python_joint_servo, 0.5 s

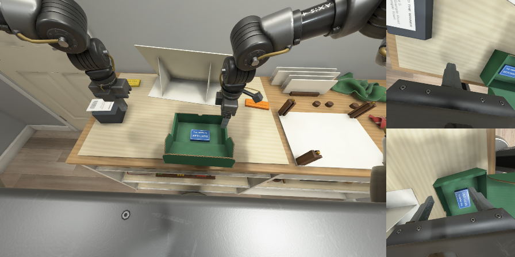R joints 114 14 -117 113 -62 13 102, 464 -109 140, 0 1 -100, -100 8 0, 85. L joints 122 39 -124 119 -67 16 -14, 467 288 173, 0 0 -100, 0 -100 0, 0. Torso joints 748. Base. Head 2 57. Camera 120 2 580, 54 2 -84, 4 -100 0
right.servo_j([1.987, 0.240, -2.034, 1.979, -1.082, 0.234, 1.783])
right.gripper.move(0.085)
left.servo_j([2.134, 0.679, -2.165, 2.078, -1.173, 0.273, -0.243])
left.gripper.move(0.000)
torso.move(0.748)
base.move(0.000, 0.000, 0.000)
head.move(0.036, 1.003)

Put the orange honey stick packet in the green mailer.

right.servo_j([1.987, 0.452, -2.181, 1.753, -1.095, 0.294, 1.400])
left.servo_j([2.134, 0.679, -2.165, 2.077, -1.174, 0.274, -0.244])
